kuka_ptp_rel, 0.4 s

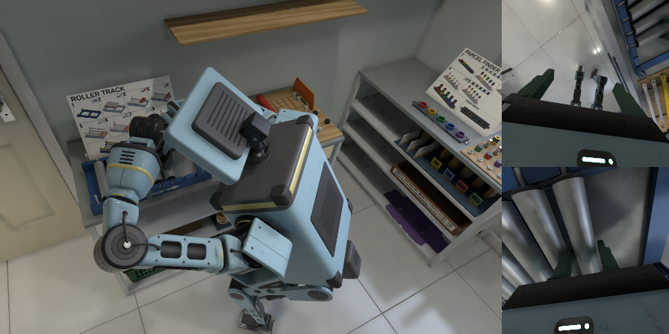R joints 117 28 -84 89 -96 93 105, 566 -134 814, 0 0 -100, -71 -70 0, 44. L joints 155 34 -85 108 -58 102 -101, 413 129 1066, 0 0 -100, 0 -100 0, 110. Torso joints 307. Base. Camera -7 665 1880, 16 -64 -75, -95 -31 7

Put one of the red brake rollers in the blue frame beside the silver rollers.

R: PTP_REL {A1 0.45, A2 0.20, A3 0.29, A4 0.37, A5 0.41, A6 0.53, A7 0.16}
R: GRIP(52.1)
